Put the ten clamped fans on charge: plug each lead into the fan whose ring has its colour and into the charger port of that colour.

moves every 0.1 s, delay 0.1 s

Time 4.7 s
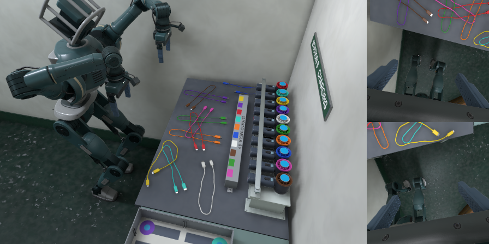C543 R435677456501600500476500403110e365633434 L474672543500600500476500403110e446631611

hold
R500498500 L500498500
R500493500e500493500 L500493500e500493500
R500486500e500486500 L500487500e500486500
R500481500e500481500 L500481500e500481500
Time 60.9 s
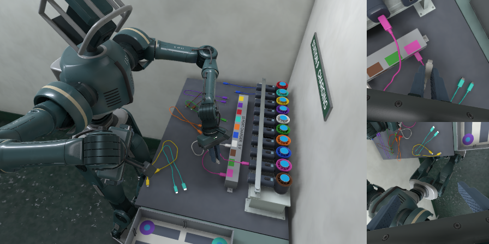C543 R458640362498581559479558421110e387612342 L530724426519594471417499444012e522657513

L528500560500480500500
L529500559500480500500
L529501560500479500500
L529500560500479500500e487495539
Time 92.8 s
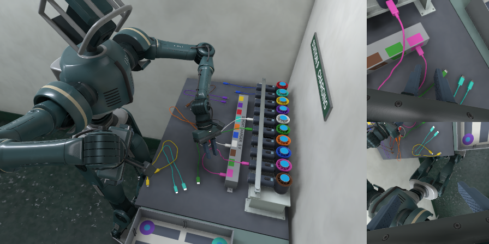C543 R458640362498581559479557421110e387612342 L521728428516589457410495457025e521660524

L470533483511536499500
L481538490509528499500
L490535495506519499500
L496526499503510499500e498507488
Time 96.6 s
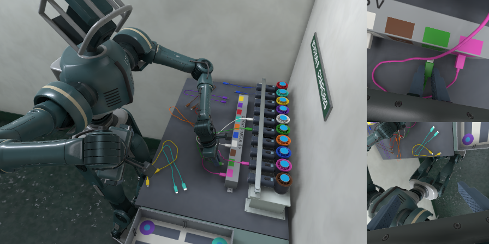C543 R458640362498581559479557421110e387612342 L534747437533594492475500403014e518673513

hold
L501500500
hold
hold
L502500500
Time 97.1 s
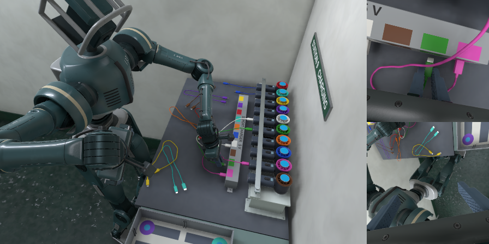C543 R458640362498581559479557421110e387612342 L536747436533594491475500403014e517673513

L505500500
L505499500
L504499499
L506500499500499499500
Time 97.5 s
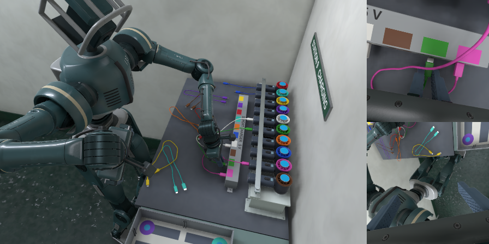C543 R458640362498581559479557421110e387612342 L538747436533594491475500403014e518673513

L507500498
L509500498
L512500498499500498500
L513500497
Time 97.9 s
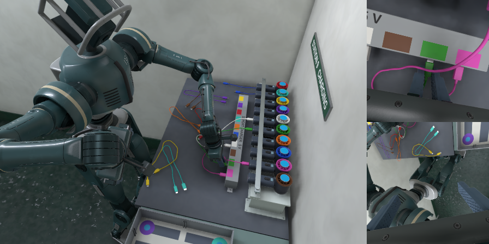C543 R457640362498581559479557421110e387612342 L539747436533594492475500403014e517673512

L512500497
hold
hold
hold
L505500499
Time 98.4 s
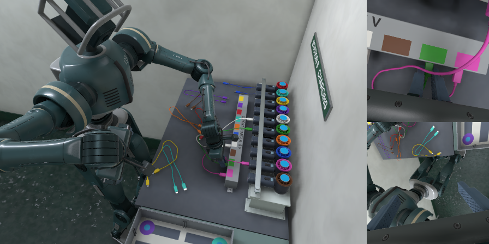C543 R457640362498581559479557421110e387612342 L540747436533594492475500403014e517673511

L501500500500500499500
L500500500500500500500
hold
hold
L500500500500500500510
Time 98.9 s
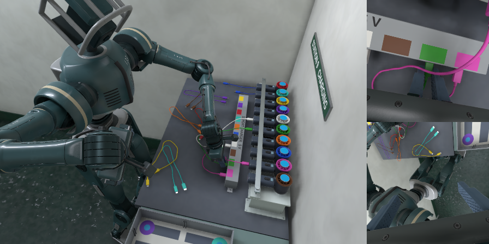C543 R458640362498581559479557421110e387612342 L540747436533594492475500403014e518673512

L500500500500500500507
hold
hold
L499495500
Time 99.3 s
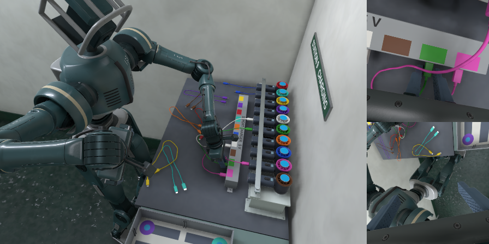C543 R458640362498581559479557421110e387612342 L540747436533594492475500403021e517673512

L496487501
L492473504e505485509
L488457510e507477516
L489453523500501501503e506476528
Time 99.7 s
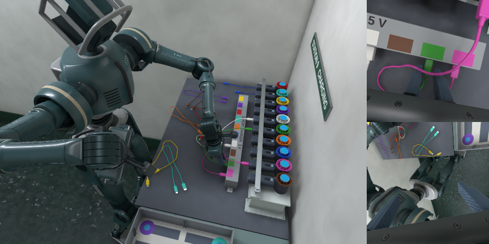C543 R458640362498581559479557421110e387612342 L537739437533594492475500403021e519667516

L494461540501501502500e502478543
L501475554501501503500e496482554
L507489562501501503500
L510499565501501502500
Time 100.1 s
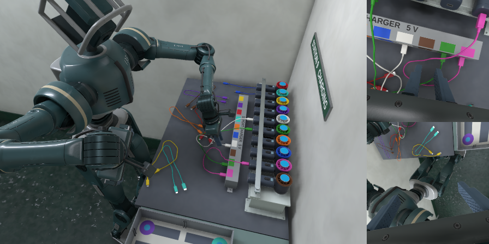C543 R458640362498580559479558421110e387612342 L536724455530595492474500403024e518659538

L511502566501501502500
L511502565501501503500
L511502565501501503500e469487550
L511502565501501502500e467485545
